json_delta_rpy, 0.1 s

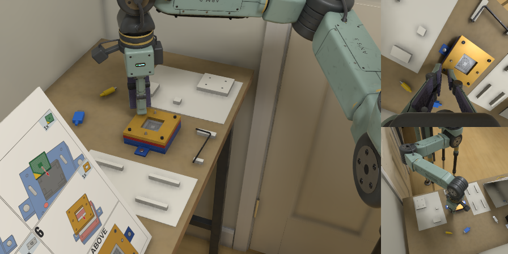R 658 -247 47, 0 0 -100, -31 95 0, 13. Base. Camera 494 461 594, 6 -76 -64, -99 -10 3

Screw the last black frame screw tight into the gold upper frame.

{"arm": {"rotation": {"roll": 0.1, "pitch": 0.2, "yaw": 0.6}, "grip": 0.00}}
